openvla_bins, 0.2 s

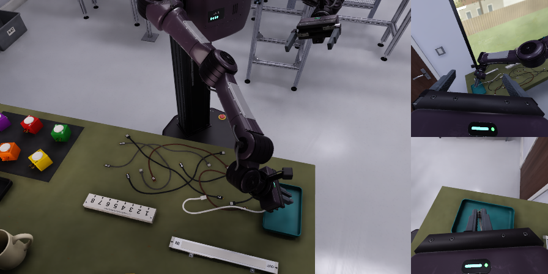R 239 178 826, 70 39 60, 7 79 -60, 9. L 297 -264 820, -48 74 -48, -80 -12 59, 110. Camera 822, 0 -61 -79

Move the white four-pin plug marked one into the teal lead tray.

136 133 137 128 128 128 0 128 128 128 128 128 128 255
